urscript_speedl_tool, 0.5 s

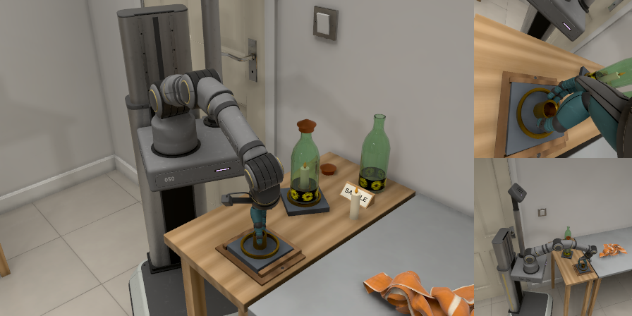R 27 720 904, -1 98 -21, 6 21 98, 39, tips 12 13 105, 20 65 105, 5 65 106. Base. Camera 774, -2 50 87, 100 4 0

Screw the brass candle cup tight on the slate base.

speedl(in_tool([-0.001, 0.001, 0.001, 0.00, 0.01, 0.03]), a=5)
rq_move(168)
set_thumb([0.000, 0.012, 0.000])
set_index([0.000, -0.010, 0.000])
set_middle([0.000, -0.012, 0.000])
set_base([0.000, 0.000, 0.000])
